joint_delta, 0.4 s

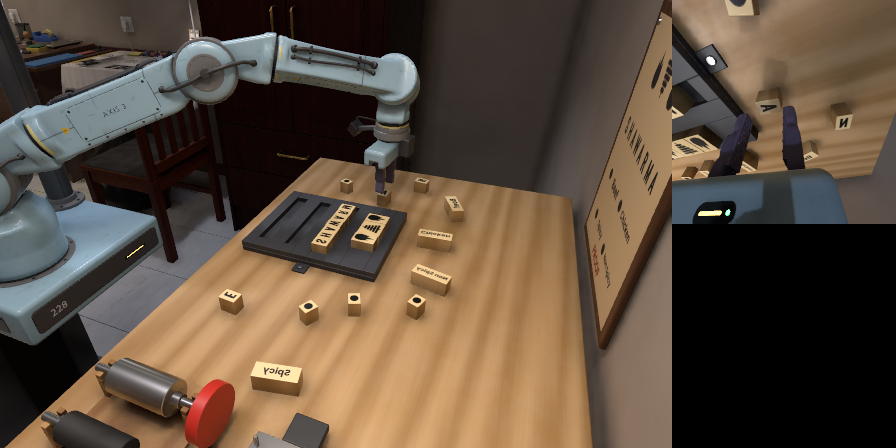R joints -37 64 -8 39 -19 92 12, 644 396 52, 0 0 -100, 15 99 0, 37. Torso joints 448. Base. Camera 843 -388 449, -32 78 -54, 93 37 -1

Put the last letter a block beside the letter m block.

R500502500505505490509500 B500500500
